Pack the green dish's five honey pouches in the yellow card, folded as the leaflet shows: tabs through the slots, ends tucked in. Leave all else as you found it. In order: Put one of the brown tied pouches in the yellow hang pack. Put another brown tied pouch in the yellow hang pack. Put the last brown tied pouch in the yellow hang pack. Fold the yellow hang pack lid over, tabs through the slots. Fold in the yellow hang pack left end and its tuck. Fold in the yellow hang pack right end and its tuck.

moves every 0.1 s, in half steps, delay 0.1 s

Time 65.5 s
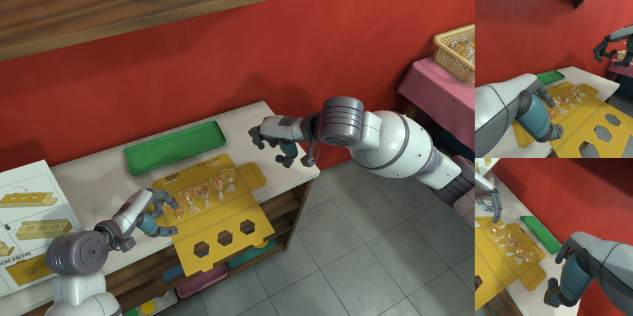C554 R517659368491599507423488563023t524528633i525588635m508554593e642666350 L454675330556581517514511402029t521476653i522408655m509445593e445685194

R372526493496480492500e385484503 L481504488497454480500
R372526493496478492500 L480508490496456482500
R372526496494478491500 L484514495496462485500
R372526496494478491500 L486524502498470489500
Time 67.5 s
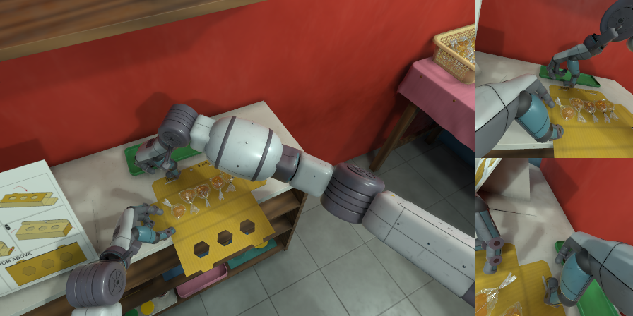C554 R439687370509600497405509531023t524528633i525588635m508554593e566651334 L447685331556571543560500420029t521476653i522408655m509445593e451692181

hold
hold
hold
L499506502
L495516506
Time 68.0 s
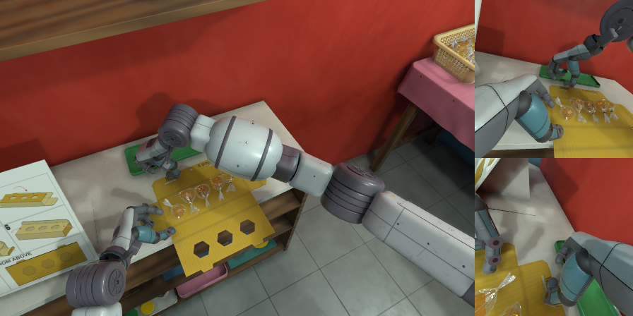C554 R439688371509600497405509531023t524528633i525588635m508554593e566651334 L447685331556571543560500420029t521476653i522408655m509445593e451692181

L494524508
L496522505
L500520500
L502524501
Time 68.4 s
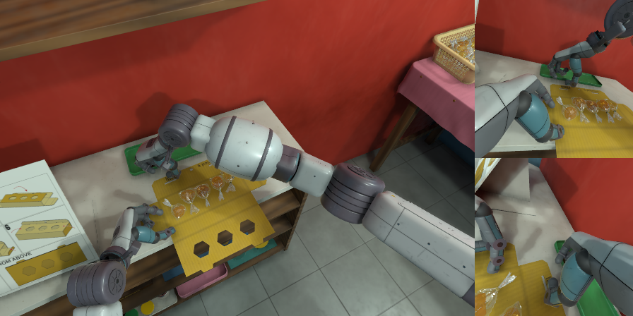C554 R439687371508600497405509531023t524528633i525588635m508554593e566651334 L446687332557570543560500420029t523477654i523409655m509445593e451693182

L502526501t497499500i498499500
L502528501498500499500i498498500
L503530502i497498500
Lt495499499
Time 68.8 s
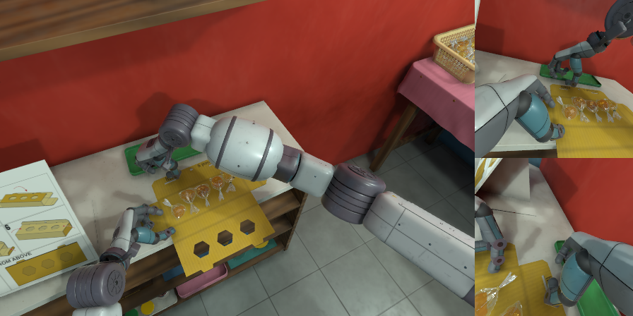C554 R439687370508600497405509531023t524528633i525588635m508554593e566651334 L446688331557570543560501420029t524477654i523409655m509445593e452693181

L502532504t494499499
Li496498499
Lt493498500
hold
Lt496498500i498501500
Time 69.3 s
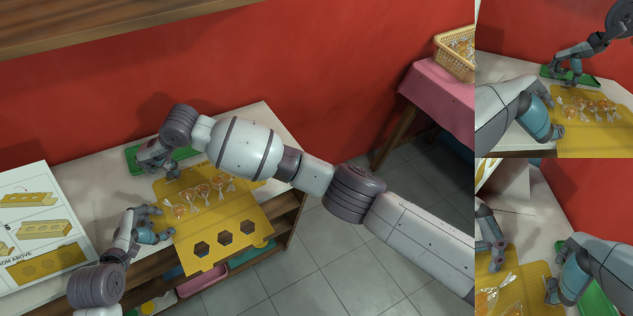C554 R439687370508600497405509531023t524528633i525588635m508554593e567651334 L446688331557569544560501420030t524477653i523408654m509445593e452694181

Lt497498500i499501501m500500498
Lm500500497
Li499501500m500500497
hold
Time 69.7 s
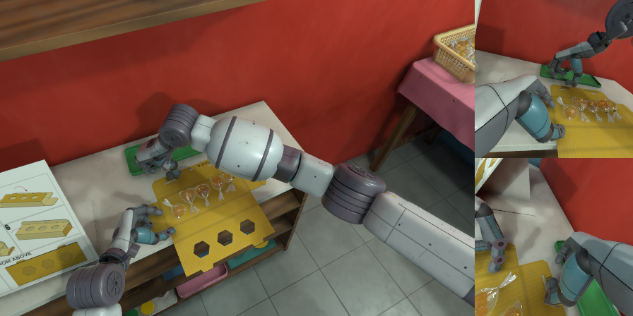C554 R439687370508600497405509531023t524528633i525588635m508554593e566651334 L445688331557569544560501420030t525478653i524409655m509445590e452694181

hold
R499506504
R502510504
R506512505 L505532504
R508512503
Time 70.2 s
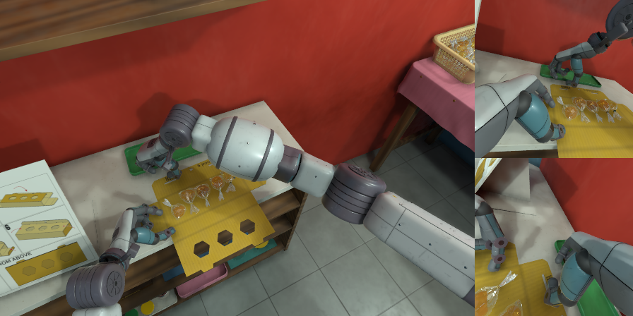C554 R440688371508600497405509531023t524528633i525588635m508554593e567652334 L445688331557569544560501420030t526477653i524409654m509445589e452694181

R506512505
R502514504
R499516504 Lm500500499
R498516503
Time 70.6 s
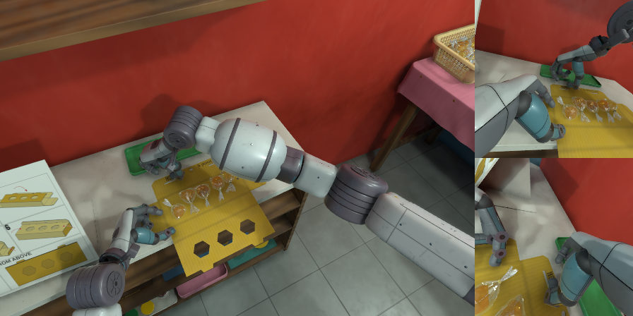C554 R441690371508600497405509531023t524528633i525588635m508554593e569654335 L445688331557569544560501420030t526477653i524409654m509445589e452694181

R498518503
R498518503
R499518502
R499516502
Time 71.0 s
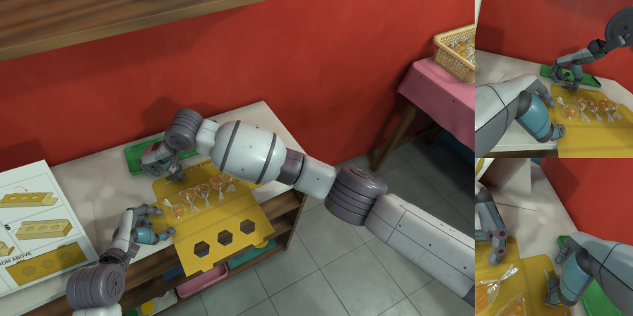C554 R441692371508600497405509531023t524528633i525588635m508554593e569655335 L445688331557569544560501420030t526477653i524409654m509445588e452694181

R498504503
Ri500501501
hold
hold
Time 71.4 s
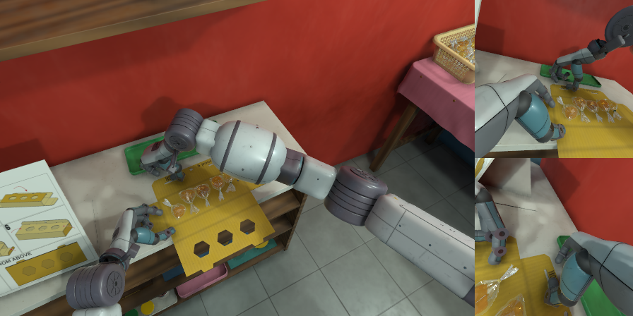C554 R441692371508600497405509531023t524528633i525589635m508554593e569655335 L445688331557569544560501420030t526477653i524409654m509445588e452694181

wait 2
R497506500
R500506497500500500500
R502506494i500500499
R502506494
R502506494
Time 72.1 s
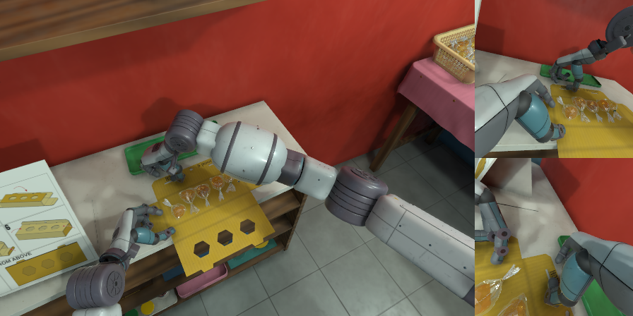C554 R442692370508600497405508531023t524528633i525589635m508554593e570656335 L445688331557569544560501420030t526477653i524409654m509445588e452694181

R502504494
R502504494i500500501
R500504493
R495506504
